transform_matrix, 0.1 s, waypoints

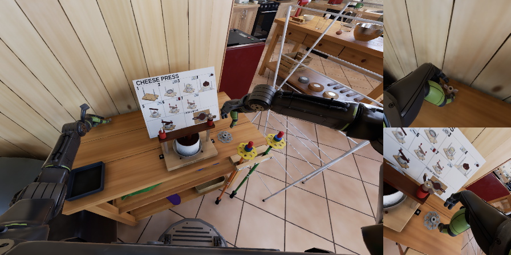R 542 -149 152, 0 -2 -100, 93 37 -1, 47, tips 15 16 124, 24 78 125, 7 78 126, -10 40 66, -21 39 60. L 642 527 32, 63 -35 -70, -49 -87 0, 19, tips 15 -23 125, 15 -70 126, 7 -43 74, -10 -40 66, -21 -39 59. Base. Head 2 49. Camera 102 4 603, 66 2 -75, 3 -100 0
right matrix: -0.373 0.928 0.003 0.542 0.928 0.373 -0.023 -0.149 -0.023 -0.006 -1.000 0.152; gripper: 0.047; thumb: 0.015 0.016 0.124; index: 0.024 0.078 0.125; middle: 0.007 0.078 0.126; ring: -0.010 0.040 0.066; little: -0.021 0.039 0.060
left matrix: 0.604 -0.492 0.627 0.642 -0.344 -0.871 -0.352 0.527 0.719 -0.003 -0.695 0.032; gripper: 0.019; thumb: 0.015 -0.023 0.125; index: 0.015 -0.070 0.126; middle: 0.007 -0.043 0.074; ring: -0.010 -0.040 0.066; little: -0.021 -0.039 0.059
base: 0.000 0.000 0.000
head: 0.034 0.852

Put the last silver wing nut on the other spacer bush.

right matrix: -0.364 0.931 0.010 0.542 0.931 0.364 -0.023 -0.148 -0.025 0.001 -1.000 0.152; thumb: 0.015 0.015 0.125
left matrix: 0.608 -0.485 0.629 0.648 -0.338 -0.875 -0.347 0.524 0.719 -0.001 -0.695 0.016; thumb: 0.015 -0.022 0.125; index: 0.015 -0.071 0.126; middle: 0.007 -0.043 0.075; ring: -0.010 -0.040 0.065; little: -0.022 -0.039 0.059
head: 0.031 0.851
